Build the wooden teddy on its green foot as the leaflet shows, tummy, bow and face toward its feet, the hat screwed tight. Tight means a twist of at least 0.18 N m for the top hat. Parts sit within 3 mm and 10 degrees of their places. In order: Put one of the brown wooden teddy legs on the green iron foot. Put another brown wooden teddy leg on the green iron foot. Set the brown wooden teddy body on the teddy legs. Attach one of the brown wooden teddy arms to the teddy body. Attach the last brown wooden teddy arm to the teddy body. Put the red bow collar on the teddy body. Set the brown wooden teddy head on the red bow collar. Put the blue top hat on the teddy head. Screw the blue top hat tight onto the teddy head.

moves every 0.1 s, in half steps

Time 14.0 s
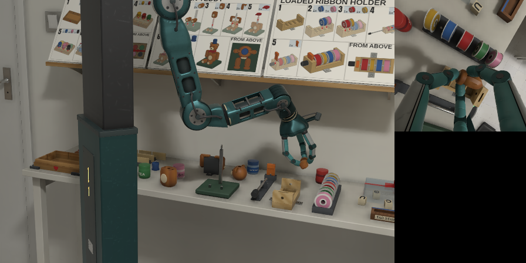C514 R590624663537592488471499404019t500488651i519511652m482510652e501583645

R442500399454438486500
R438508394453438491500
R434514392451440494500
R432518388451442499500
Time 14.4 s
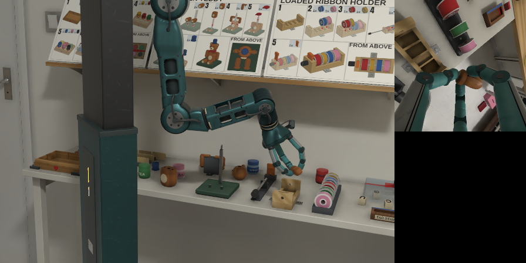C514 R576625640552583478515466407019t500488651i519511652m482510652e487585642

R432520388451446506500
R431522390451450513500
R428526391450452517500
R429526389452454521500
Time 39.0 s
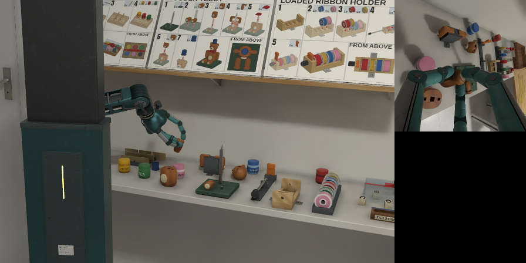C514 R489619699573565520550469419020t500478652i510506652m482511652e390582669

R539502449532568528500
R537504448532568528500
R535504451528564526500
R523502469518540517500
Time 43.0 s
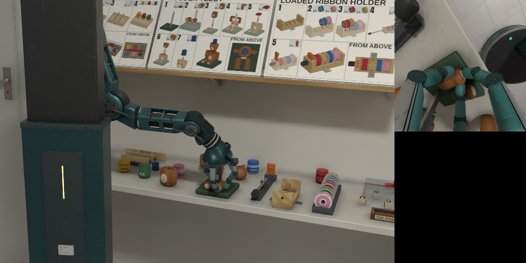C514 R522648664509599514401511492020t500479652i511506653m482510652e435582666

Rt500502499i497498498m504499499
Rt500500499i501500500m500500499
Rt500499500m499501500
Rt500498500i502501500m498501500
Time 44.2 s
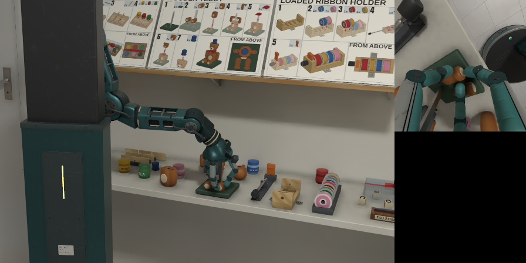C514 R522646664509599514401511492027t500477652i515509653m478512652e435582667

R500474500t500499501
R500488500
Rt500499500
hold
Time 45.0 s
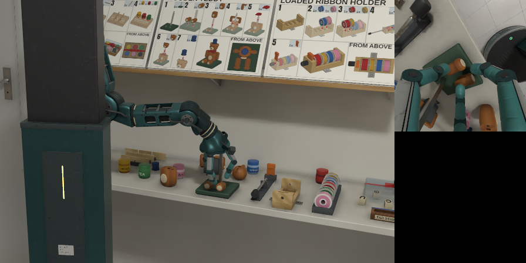C514 R519638665514598514402515492046t500468653i527515653m473515653e431583667

R431456539502498479500t500483500i516509500m484509500
R408456552503494481500t500485500i514508500m486508500
R396462561505488484500
R393474564509482497500
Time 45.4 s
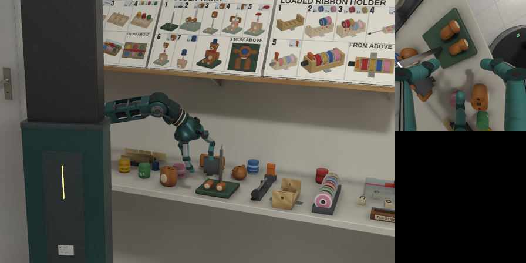C514 R500630677525595518405528487080t500451653i542524653m459524653e406585671

R396486563512476510500
R412500554512474518500
R428512544511476519500
R449520531508480517500
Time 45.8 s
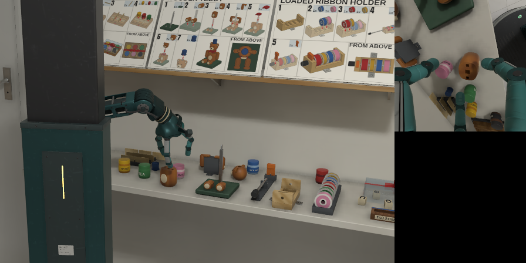C514 R482630688511595528406519472082t500451653i543525653m458524653e394583672

R469524518507488512500
R485520509503494507500
R495510504501498503500
R500502500
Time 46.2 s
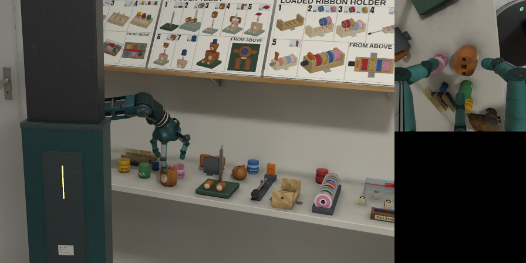C514 R478633690505595530406515468082t500451653i543525653m458524653e393583672

hold
Rt500501500i499500500m501500500
R500508500t500505500i496497500m504497500
R500524500
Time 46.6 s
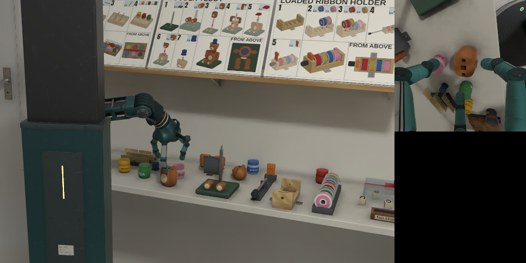C514 R478635690505595530406515468077t500453653i541524653m459523653e393583672

R500536500t500505500i495497500m504497500
R500540500t500505500i495497500m505497500
R500536500t500505500i495497500
R500526500t500505500i495497500m505497500
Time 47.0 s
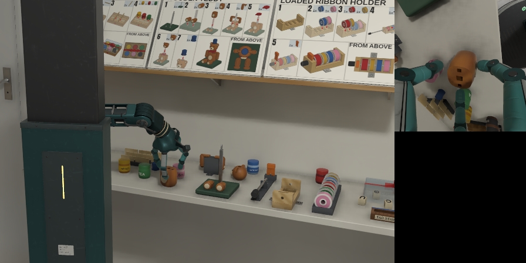C514 R478643690505595530406515468065t500459653i535520653m464521653e393583672

R500516500t500505500i495497500m505497500
Rt500505500i495497500m505497500
Rt500505500i495497500m505497500
Rt500505500i499500500m505497500
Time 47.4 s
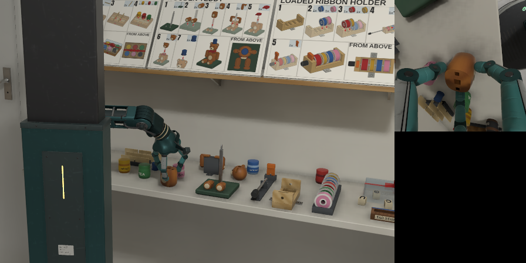C514 R478644690505595530406515468055t500464653i531518653m469518653e394583672

Rt500501499i498499499m501499499
Rt500504499i494496498m506497498
Rt500507498i488493496m510495497
Rt500509498i486492496m513493496
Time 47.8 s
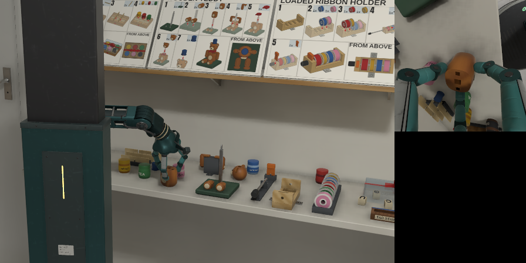C514 R478644690505595530406515468052t500466652i530517652m470518653e394583672

Ri488493496
hold
R502486501
R504466501501500498500
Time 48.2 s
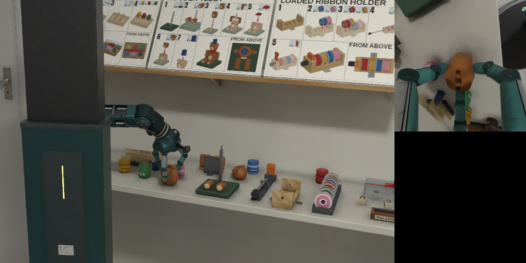C514 R479642690506595530406516468051t500466652i529516652m471517652e394583672

R519440500500498488500t500509497
R538416496498494477500
R561400495497490472500
R578394494495488471500
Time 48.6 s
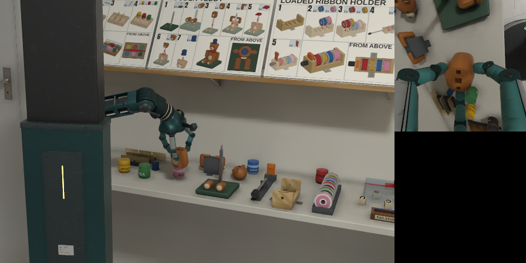C514 R489623689520593529412530463050t500466652i529517652m471517652e396584672

R589396492497484476500
R597400487499480487500
R604412484499476504500
R605426483500472522500
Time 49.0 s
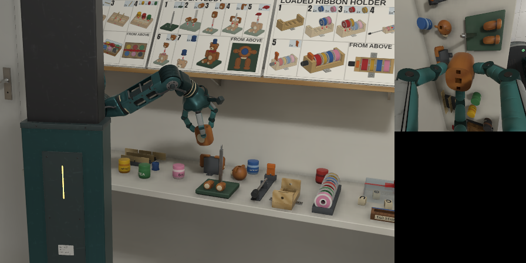C514 R510603686519593532421533449050t500466652i529517652m471517652e421584669

R594450481499472531500
R576480483496476531500
R550506490496484524500
R524520497497492512500
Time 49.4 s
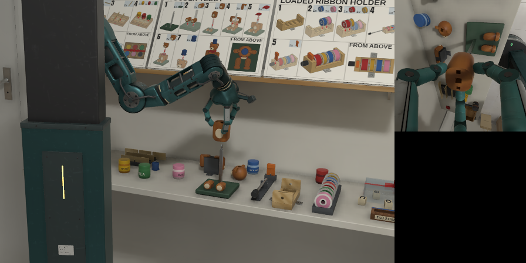C514 R524601683494595531424516437050t500466652i529517652m471517652e452574664

R506520499
hold
hold
hold
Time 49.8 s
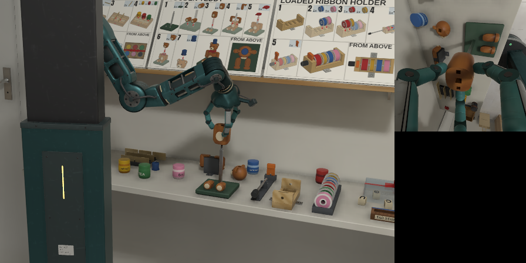C514 R524602683494595530424516436050t500466652i529517652m471517652e453574664

R502500501498500499500
R499502502488500497500
R496506502480498494500i491494497m510493496
R496512502484498495500
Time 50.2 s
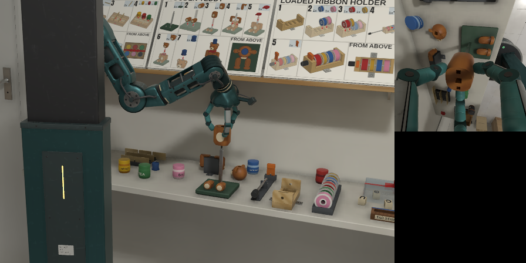C514 R524603683496597523425512435050t500466652i529517652m471517652e452574666

R499518502i491493497m510493496
R500520500i491493497m510493496
R500522500i491493497m509493496
R500524500i491493497m509493497
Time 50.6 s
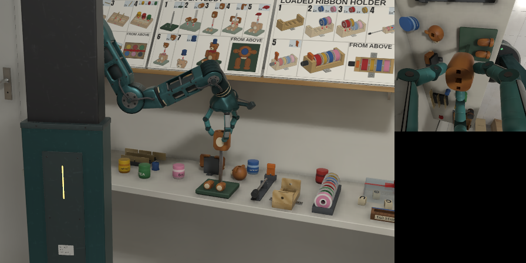C514 R524608683497598520425511434050t500466652i529517652m471517652e451575667

R499528502i491493497m509493497
R499534502i491493497m509493497
R500542500i491493497m509493497
R500550500i491493497m509493497
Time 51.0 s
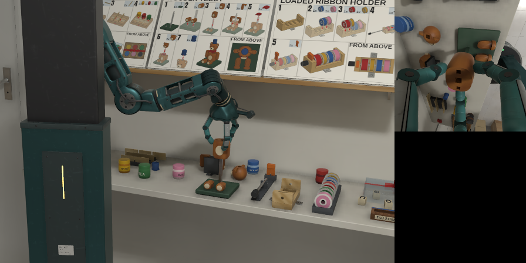C514 R524617683497598520425511434050t500466652i529517652m471517652e449576667

R500556500i491493497m509493497
R499560502i491493497m509492497
R499560502i491493497m509492497
R500554500i491493497m509492497
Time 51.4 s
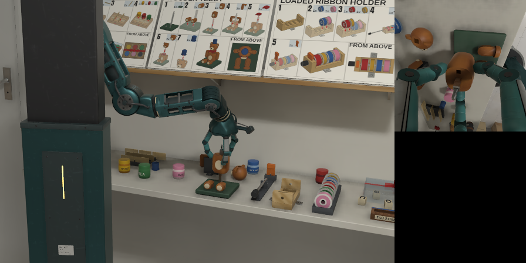C514 R524630683497598520425511434050t500466652i529517652m471517652e447577667

R500548500i491493497m509492497
R500542500i491493497m509492497
R500532500i491493497m509492497
R500522500i491493497m509492496
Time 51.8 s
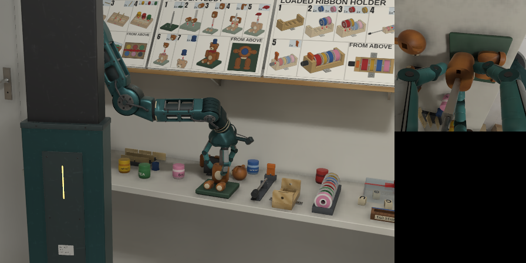C514 R524638683497598520425511434050t500466652i529517652m471517652e447577667

R500514500i491493497m509492496
Ri491493497m509492497
Ri491493497m509492497
Ri491492497m509492497
Ri491492497m509492497
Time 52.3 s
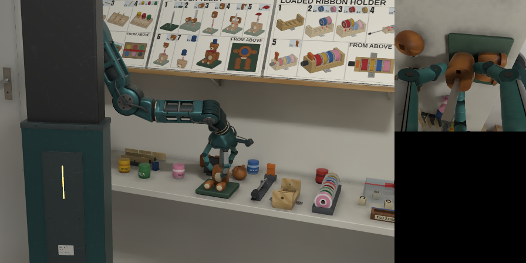C514 R524639683497598520425511434050t500466652i529517652m471517652e447577667

Rt500507498i493494498m507494498
Rt500502499i498498499m502498499
Rt500499500i501500500m499500500
Rt500499500i501501500m499501500
Rt500498500i502501500m498501500
Rt500498500i502501500m498501500
Rt500494500i506503500m495503500
Rt500493500i506504500m494503500
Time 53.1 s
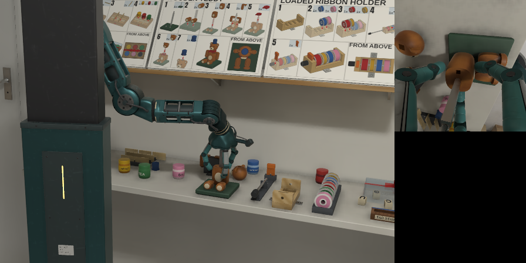C514 R524639683497598520425511434058t500462652i532519652m468519652e447577667

hold
hold
R500498500
R500480500
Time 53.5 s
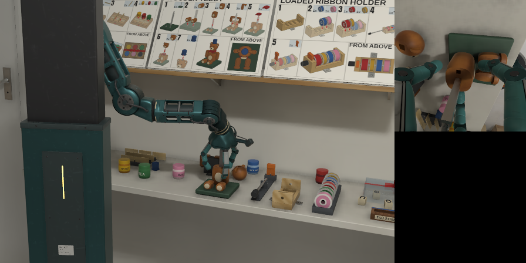C514 R524639683497598520425511434069t500457652i537521652m463521652e447577667

R500462500
R502450504498496496500
R508446510497488491500
R518456527495476482500
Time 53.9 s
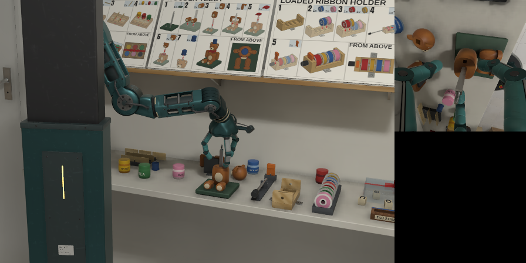C514 R525628685501598518430514430069t500457652i537521652m463521652e446577667

R527470546494462472500
R525486574495448468500
R520500597496436466500
R507512605497432472500
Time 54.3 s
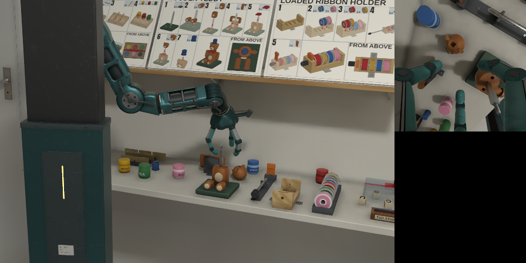C514 R530626699515597518463522410069t500457652i537521652m463521652e449576672

R498520602500434478500
R496524586498442484500
R495526566497452491500
R497524544492468497500
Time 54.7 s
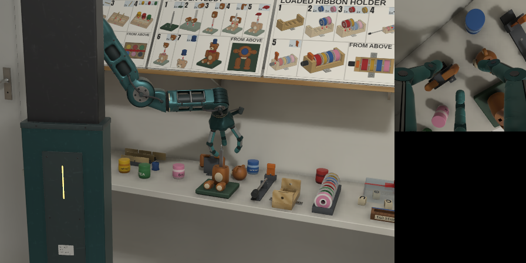C514 R530630718518596523507522403069t500457652i537521652m463521652e455572678

R499518523488482500500
R501510510
R499502502497498501500
hold
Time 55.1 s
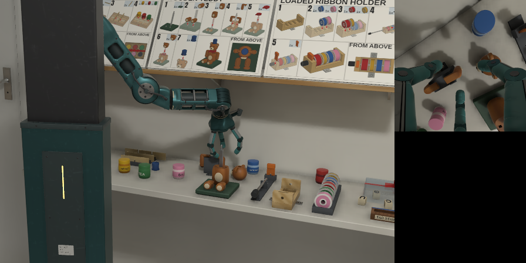C514 R530633721517597519515517403069t500457652i537521652m463521652e459570680

hold
R500514500t500502500i498499500m502499500
R500528500502500501500t500508500i493496500m507496500
R500536500t500512500i490494500m510494500
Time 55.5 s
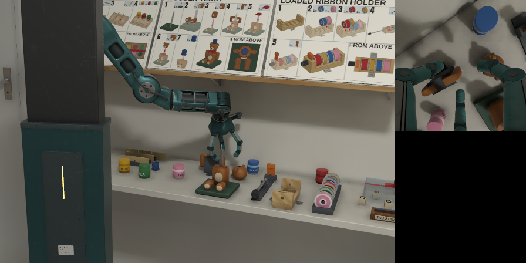C514 R529637721516597520515517403061t500461652i534520652m466519652e459570680

R501536498t500512500i490494500m510494500
R500530500t500505500i496498500m504498500
R500520500t500504499i495497499m505497499
R500510500t500502500i498499500m501499500
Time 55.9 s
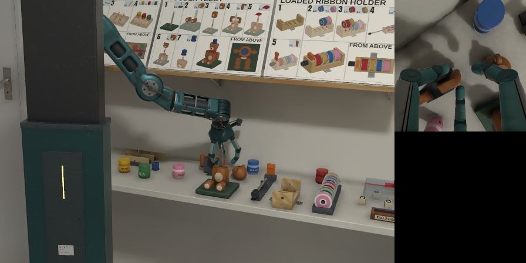C514 R529643721516597520515517403044t500470652i526515652m474515652e462568681

Rt500504500i496498500m504498500
Rt500501500i498499500m502499500
Rt500505499i493496498m507496498
Rt500503501i499500500m503498501
Rm503498501
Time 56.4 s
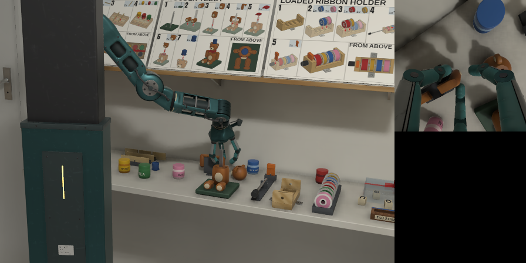C514 R530643721516597520515517403033t500475652i521512651m479512651e462568681

Rt500503501m503498500
Rt500505500m503498501
hold
Rm503498501
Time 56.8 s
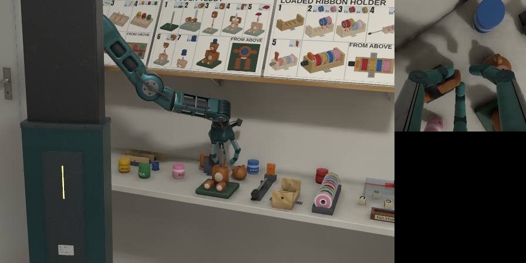C514 R530643721516597520515517403030t500479653i523513652m481511653e462568681

Rt500502500m503498500
Rt500503499
Rm504498500
Rt500504498m505497499
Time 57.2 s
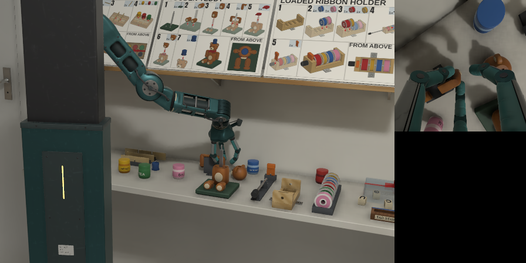C514 R530643721516597520515517403028t500480653i523513652m482510654e462568681

Rt500504498m505497498
Rm506496497
Rt500504498
hold
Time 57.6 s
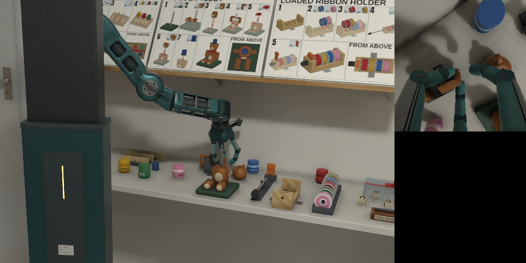C514 R530643721516597520515517403027t500480652i523513652m483510654e462568681

R500498500
R500494500
R500492500
R500490500
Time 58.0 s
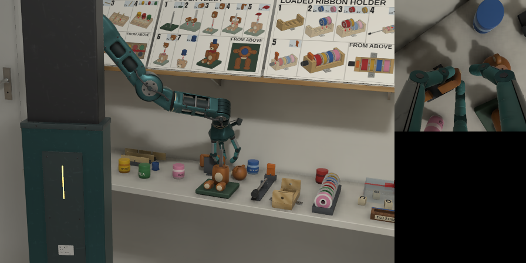C514 R530642721516597520515517403027t500480652i523513652m484510654e461568681

R500488500
R500484500
R503478495
R510470488502498501500
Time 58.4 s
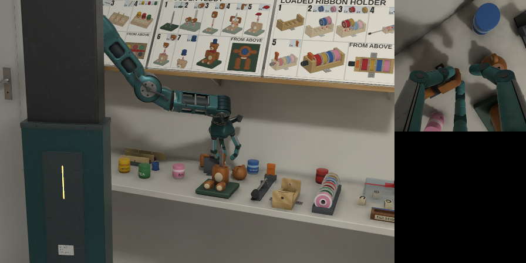C514 R530639721516597520515517403027t500480652i523513652m484510654e460569680

R527460470505494503500
R543454449506492506500
R553460427499492509500
R557468413490492508500
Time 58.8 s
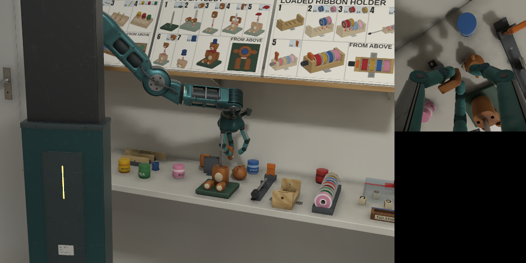C514 R536631713512597523519520404027t500480652i523513652m484510654e471561676

R544480407484492502500
R527490408483492496500
R501502412491498492500
R480508417502506489500
